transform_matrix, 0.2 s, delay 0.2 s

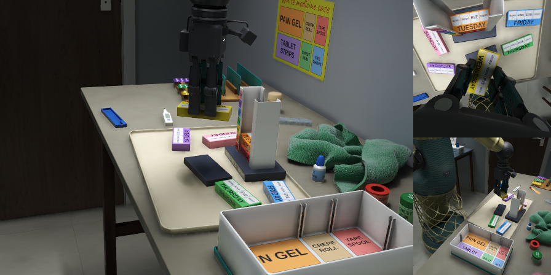R 677 37 149, 0 0 -100, -31 -95 0, 39. Camera 555 -831 419, 14 92 -36, 99 -13 5
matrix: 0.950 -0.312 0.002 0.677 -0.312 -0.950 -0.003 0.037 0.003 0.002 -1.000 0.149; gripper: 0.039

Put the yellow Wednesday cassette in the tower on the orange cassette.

matrix: 0.934 0.357 0.004 0.716 0.357 -0.934 -0.002 0.043 0.003 0.003 -1.000 0.191; gripper: 0.037
